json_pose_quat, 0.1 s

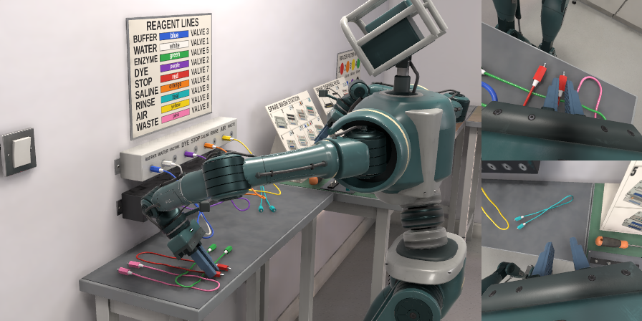R 368 -396 1039, 54 19 -82, 34 -94 0, 30. L 383 302 867, -62 -15 -77, -24 97 0, 12. Base. Camera -285 1499 1516, 43 -86 -26, -90 -45 1
{"right": {"position": [0.368, -0.396, 1.039], "rotation": [0.049, -0.940, -0.163, -0.295], "gripper": 0.030}, "left": {"position": [0.383, 0.302, 0.867], "rotation": [0.337, 0.113, -0.934, 0.041], "gripper": 0.012}, "base": [0.000, 0.000, 0.000]}

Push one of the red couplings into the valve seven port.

{"left": {"gripper": 0.001}}
